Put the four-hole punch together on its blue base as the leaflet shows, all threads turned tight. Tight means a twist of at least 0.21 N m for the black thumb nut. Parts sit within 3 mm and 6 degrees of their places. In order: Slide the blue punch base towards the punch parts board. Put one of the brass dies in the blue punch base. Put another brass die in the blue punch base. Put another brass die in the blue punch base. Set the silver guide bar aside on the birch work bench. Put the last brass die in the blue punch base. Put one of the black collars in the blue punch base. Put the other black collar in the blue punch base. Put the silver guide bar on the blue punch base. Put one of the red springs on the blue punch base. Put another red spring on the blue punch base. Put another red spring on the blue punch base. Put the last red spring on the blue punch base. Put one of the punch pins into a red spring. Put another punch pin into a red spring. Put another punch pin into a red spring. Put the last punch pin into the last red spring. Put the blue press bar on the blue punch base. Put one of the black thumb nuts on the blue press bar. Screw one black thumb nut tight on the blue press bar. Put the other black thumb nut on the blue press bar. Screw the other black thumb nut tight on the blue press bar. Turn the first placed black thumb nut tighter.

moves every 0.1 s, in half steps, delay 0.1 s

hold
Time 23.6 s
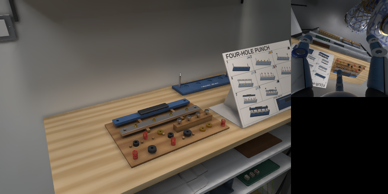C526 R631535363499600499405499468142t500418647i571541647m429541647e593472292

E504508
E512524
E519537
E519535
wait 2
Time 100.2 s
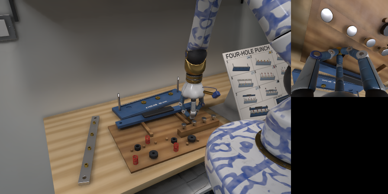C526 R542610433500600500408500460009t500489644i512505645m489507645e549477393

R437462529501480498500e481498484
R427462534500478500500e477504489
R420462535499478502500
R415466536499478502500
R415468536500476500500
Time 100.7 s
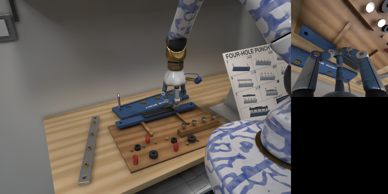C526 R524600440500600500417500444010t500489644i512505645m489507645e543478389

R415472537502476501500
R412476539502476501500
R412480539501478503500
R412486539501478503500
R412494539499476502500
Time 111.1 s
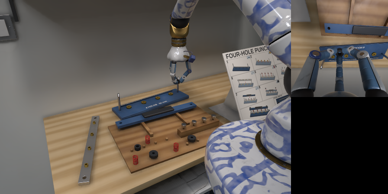C526 R533585465500600499400500505015t500485646i514508647m487507646e545481394

R516494596502494501500
R516498592502494501500
R516502586502494501500
R514506574
R511510560502496501500
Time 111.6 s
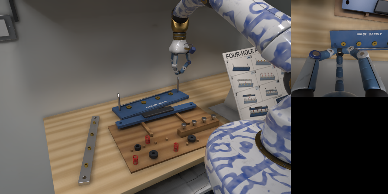C526 R537584488501600499400501500015t500485646i514508647m487508646e549499412

R506516539
R502522518
R500516506
hold
hold
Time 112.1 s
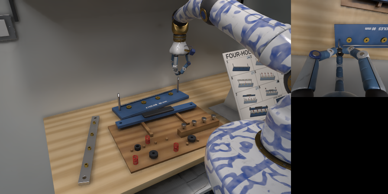C526 R539588498501600500400501498015t500485646i514508647m487508646e553512419

hold
R499510502
R499520502
R499524502
R500522500
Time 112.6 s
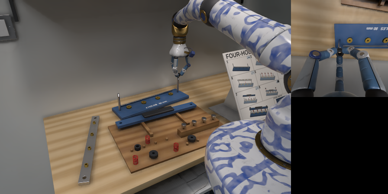C526 R539590498500600500400500498015t500485646i514508647m487508646e553513419

R500522500
R500526500
R500536500
R500546500
R500550500
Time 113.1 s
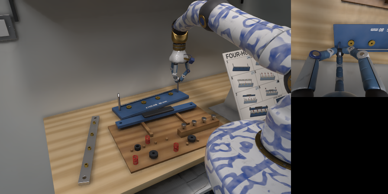C526 R538599498500600500400500498015t500485646i514508647m487508646e552516420

R500552500
R502544501m515494493
R502538501
R500526500
R500518500
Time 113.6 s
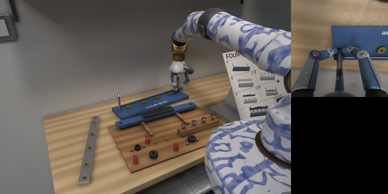C526 R539611498501600500400501498016t500485646i514508647m487508646e552523422

R500508500
hold
R500502500
hold
Rt500509496i486493493m511494495
Rt500503499i495498498m504498499
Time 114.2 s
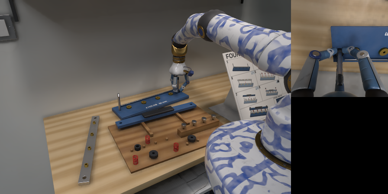C526 R539613498500600500400500498016t500485646i514508646m487508646e552524422

Rt500499500i501500500m499500500
Rt500499500i501501500m499501500
Rt500498500i502501500m499501500
Rt500498500i502501500m498502500
Rt500495500i505503500m495503500
Rt500494500i505503500m494503500
Rt500494500i505503500m494503500
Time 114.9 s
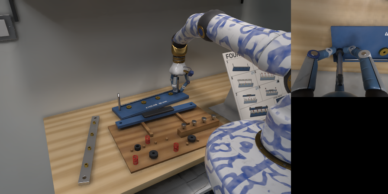C526 R539613498500600500400500498022t500481646i517509646m484510646e552524422

Rt500495500i504503500m495502500
R500498500t500496500i503502501m496502500
R500486500t500499501i501501501m498500501
R500470500t500504499i495497498m506497498
R500452500t500510497i487493495m513492495e495474492
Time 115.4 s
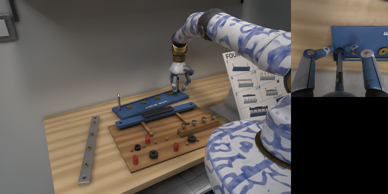C526 R539612498500600500400500498036t500474646i522513647m478513646e552524422

R500438500t500502500i499500500m501499500e495470492
R500422500t500502500i498499500m502499500
R498412495500498500500t500495502i506504503m493504503
R488420472500490500500
R474436447498480499500
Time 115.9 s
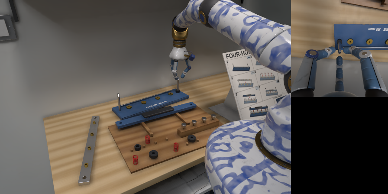C526 R538591497500600501400500497026t500478646i518510646m482510646e552513419

R463460423498476499500
R458484410498474499500i501500500
R454496403498472499500
R454502403498472499500
R454508405498474499500e476452439
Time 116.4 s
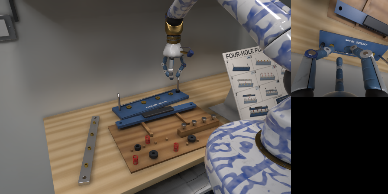C526 R528585475500600500404500473032t500476647i520512647m479512647e546491404

R454512405498474499500
R454514403498474499500
R456514403498474499500
R454514405500474500500
R454516405500472500500
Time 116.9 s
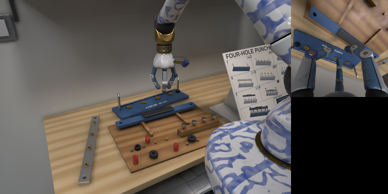C526 R516588448500600500413500450032t500476647i520512647m479512647e542479389

R454518405498472499500
R455520405498474499500
R455522405498474499500
R455524405498474499500e479494462
R455524407500474500500
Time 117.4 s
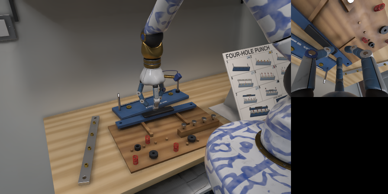C526 R503594422500600500429500430032t500476647i520512647m479512647e539474378

R457526408500474500500
R459526413498474499500
R463526419498476499500
R467526429499480502500
R475526443499484502500
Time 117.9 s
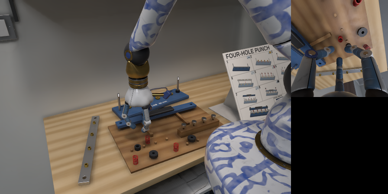C526 R492601399500600500447500415032t500476647i520512647m479512647e532474369

R483526466500490500500
R491526484500494500500
R496516494
hold
R500500500
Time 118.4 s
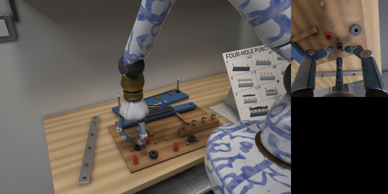C526 R489607392500600500453500412032t500476647i520512647m479512647e528477367

hold
R500502500
R502512501500508500500
R503522499500518500500
R500528500
R500528500500504500500
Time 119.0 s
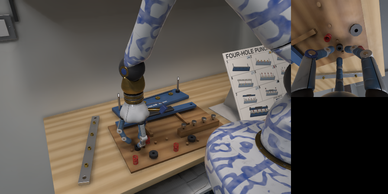C526 R489609392500600500448500415032t500476647i520512647m479512647e526479367

R500524500
R503516499
R500508500
hold
hold
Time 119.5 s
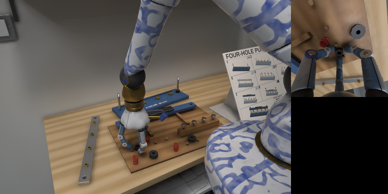C526 R489615392500600500446500416032t500476647i520512647m479512647e523482369

Rt500503500i498499500m502499500
Rt500505500i496498500m504498500
Rt500505500m504498500
Rt500505500i495498500m504498500
Rt500505500i495497500m504497500
Rt500505500m504497500
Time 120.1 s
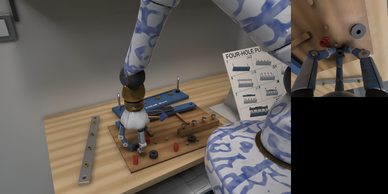C526 R489615392500600500446500416023t500481647i517510647m483510647e523482369

Rt500505500i495497500m505497500
Rt500503499i496498498m504499498
Rt500507496i489494494m510495494
Rt500511493i484490490m515492490
Rt500513493i483490490m516491490
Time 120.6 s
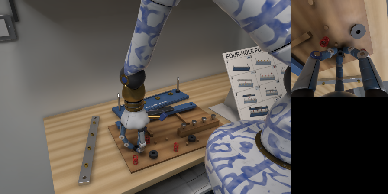C526 R489615392500600500446500416017t500485647i515509647m486508647e523482369

Rt500512494m515492491
hold
Rm515493492
hold
R502498501
R502488501
R499476502500502500500e509486488
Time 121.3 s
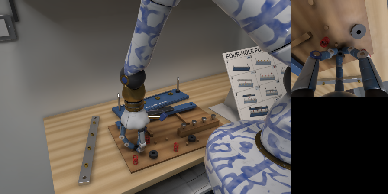C526 R490615392500600500446500416015t500486646i515508647m486507646e523482369

R495466513500508500500e509486488
R489462528500516500500e510488495
R484462547500524500500e507496505
R480460563498530499500e502502511
R475460574498532499500
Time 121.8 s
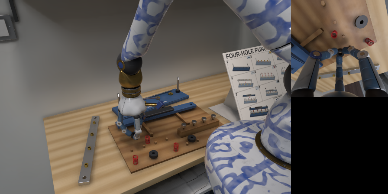C526 R487605400500600500435500424015t500486646i515508647m487507646e526479368

R472462582500534500500
R474462584502538501500
R474462584500538500500
R473464586500536500500
R471468585502536501500
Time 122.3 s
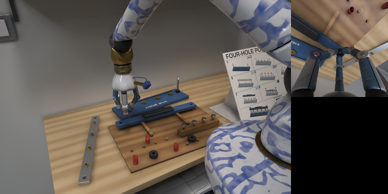C526 R479595422501600499413500451015t500486646i515508647m487507646e524483374

R471468585501536503500
R471470585501536503500m515494492
R473474586500536500500i483490489
R474478578500532500500
R478486569501528503500
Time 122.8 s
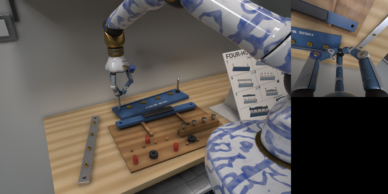C526 R471586445501600499402501482015t500486646i515508646m487507646e521496385

R481494555501524503500
R488508536502516501500
R493520519502508501500
R498516506
hold
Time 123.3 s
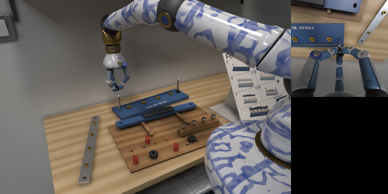C526 R468588456501600500400501498015t500486646i515508646m487507646e519511395

hold
hold
R503500499
R506502500
R506510500
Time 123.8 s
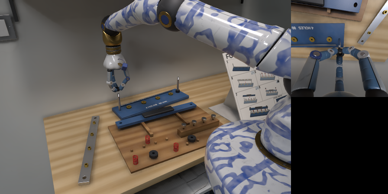C526 R468588455500600500400500498015t500486646i515508646m487507646e519511394

R502516501
R500520500
R500522500e493512497
R501524498
R500526500
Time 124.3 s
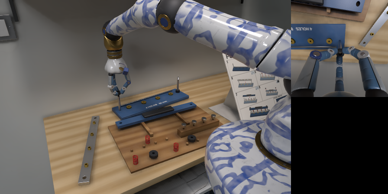C526 R469593456500600500400500498015t500486646i515508646m487507646e519512394

R500534500
R500544500
R500552500
R500552500
R500546500
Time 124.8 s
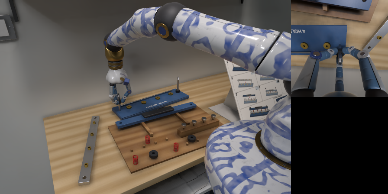C526 R468605455500600500400500498015t500486646i515508646m487507646e517517395

R500536500
R500528500
R500518500
R500508500
hold
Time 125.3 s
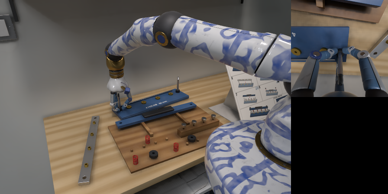C526 R468613455500600500400500498015t500486646i515508646m487507646e517522396

hold
Rt500506497i491495496m507497497
Rt500499500i499500500m501500500
Ri501500500m499500500
Rt500499500i501501500m499501500
R500502500t500498500i502501500m499501500
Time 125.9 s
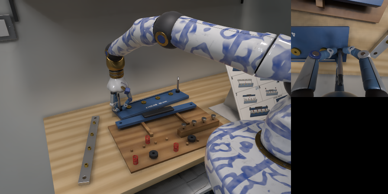C526 R468613455500600500400500498018t500484646i516509647m485508646e517522396

Rt500498500i502501500m498502500
Rt500493500i505503500m496503500
Rt500493500i506504500m495503500
Rt500492500
Rt500495501i504503501
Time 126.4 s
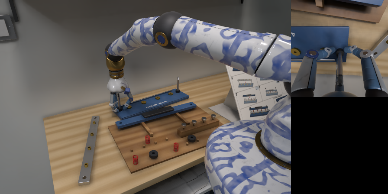C526 R468613455500600500400500498029t500478646i520511646m481511646e517522396

R502492501t500498501i501501501
R502478501t500503500i496498499m504498499
R500462500t500509497i489494496m511494496
R500446500t500514494i484490492m516491492
R500430500t500499501i502501502m497502502
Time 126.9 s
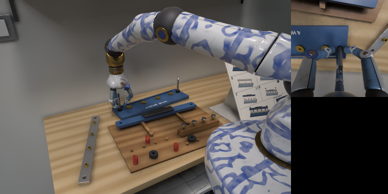C526 R468607456500600500400500498020t500480645i516509644m486508644e517520396

R500418500t500494503i507504504m491505504
R494424483t500487504i514508505m484509505
R480450452498498499500t500486501i513508501m486508501
R466478427498494499500t500486500i512507500m487508500e480464447
R459500413500494500500e476470441
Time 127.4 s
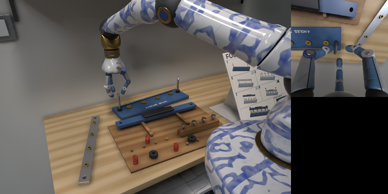C526 R466590449500600500400500497044t500470647i526515647m475515647e518508391

R458516409500496500500m495503500e477476444
R459522407500496500500
R459524407500494500500
R459528407498494499500
R460530411498494499500
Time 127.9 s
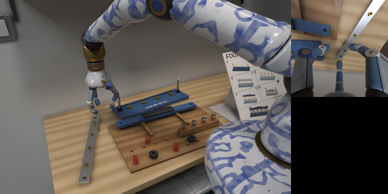C526 R456594426500600501400500492058t500463647i532518647m468519646e512501376

R464532417
R468532427500496500500
R474532440500496500500
R480532458
R490530477500498500500
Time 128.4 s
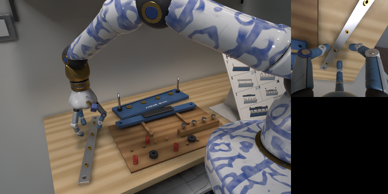C526 R446604404500600500401500488058t500463647i532518647m468519646e507504365

R497522490
R501510498
hold
hold
R500500500
R500508500
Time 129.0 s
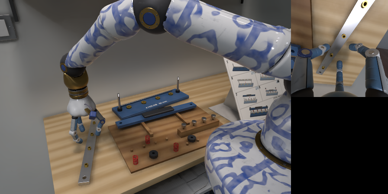C526 R445608402500600500401500487058t500463647i532518647m468519646e506506364

R502522501500502500500
R501530503
R501532503499502502500
R502528501
R502524501
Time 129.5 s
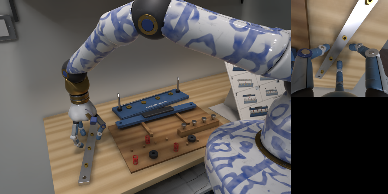C526 R445614403500600500401500488058t500463647i532518647m468519646e505510365

R500514500
hold
hold
Rt500503500i497499500m502499500
R500500500t500505500i495497500m504498500
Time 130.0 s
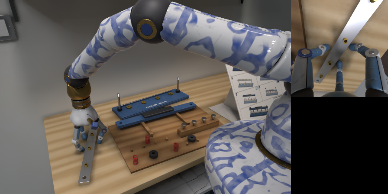C526 R445617402500600500401500489058t500463647i532518647m468519646e504512366

hold
Rt500505500i496497500m504498500
Rt500505500i496497500m504497500
Rt500505500i496497500m504497500
Rt500499500i495497500m504498500
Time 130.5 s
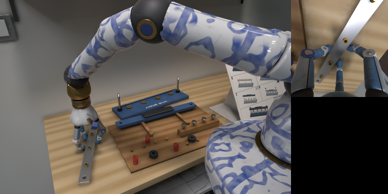C526 R445617402500600500401500489045t500469647i526515647m473515646e504512366

Ri495497500m499500500
Ri495497499m499500500
Ri494496499
hold
Ri495496500
Rt500501500i499498500m501500500
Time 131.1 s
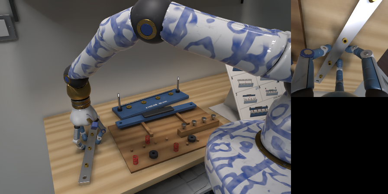C526 R445617402500600500401500489043t500467647i521513647m474515647e504512366

Rt500510497i489492495m512493496
Rt500520493i478486487m522487490
Rt500525489i471482480m528484484
Rt500525489i479482484m519486488
Rt500528488i488482490m510486493
Rt500526489i487484489m511486491
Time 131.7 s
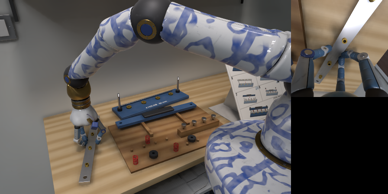C526 R445617402500600500401500489022t500469646i504511641m492511640e504512366

Rm512486491
hold
R500498500
R500490500e499498491
R500480500
R500462500
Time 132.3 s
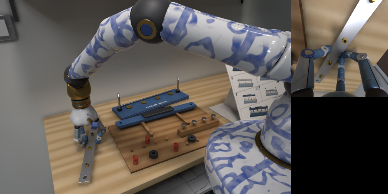C526 R445617403500600500401500489021t500470646i503511641m492511641e504512365

R500448500500502500500i488483488
R503434503500510500500m512486489
R507420509501518498500
R516416519501522498500
R524420531500524500500
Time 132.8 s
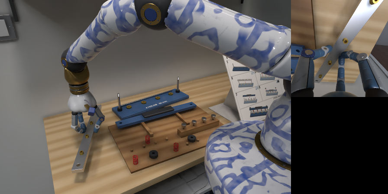C526 R446602403500600500400500496021t500470646i503512641m492512642e507503363

R532430545498526499500
R539438554498526499500
R545450561501526498500
R551458563501526498500
R551468567500526500500e517486522
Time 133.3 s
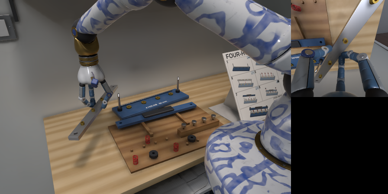C526 R455585416500600500402500520021t500470646i503512641m492512642e514494367

R550474569500526500500
R552480570500526500500
R554484570500526500500
R554488570501526498500
R554492571501526498500
